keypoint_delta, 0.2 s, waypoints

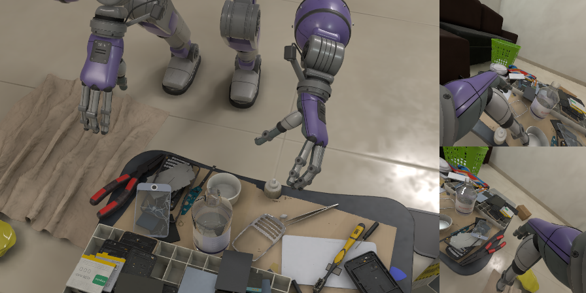R -184 847 824, 0 100 0, -25 0 -97, 96, tips 15 -12 123, 21 106 124, 4 106 125, -13 107 122. L 128 893 735, -66 63 -39, -48 5 88, 96, tips 15 12 123, 21 -106 124, 4 -106 125, -13 -107 122. Camera 1268, 2 76 65, 100 -2 0

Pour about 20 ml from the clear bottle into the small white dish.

R500500500 L495513490485479476503484486
